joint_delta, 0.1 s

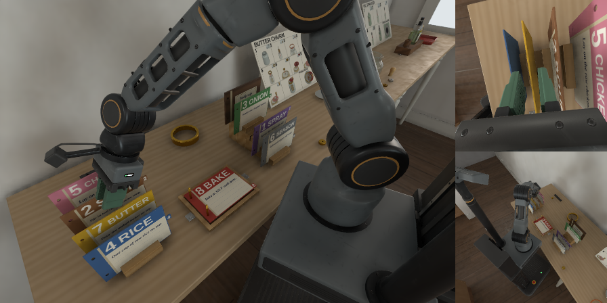R joints -24 25 107 41 34 -78, 492 270 1048, 16 47 -87, 95 -33 0, 22. Torso joints 575. Base. Camera 134 418 1445, 35 -65 -67, -89 -46 -1

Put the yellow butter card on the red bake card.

R495517496512487492500 B500500500
